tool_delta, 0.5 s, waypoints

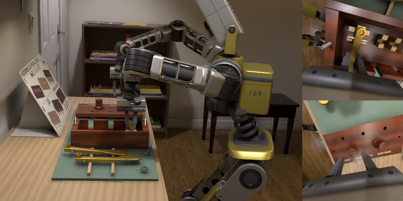R -113 496 1777, 0 100 0, -100 0 -8, 54. L -54 554 1482, 1 100 -1, -100 1 -8, 18. Base. Camera 614, 1 28 96, 100 -5 0

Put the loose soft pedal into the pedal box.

R500500500500500498500 L500500499500500500511 B500500500
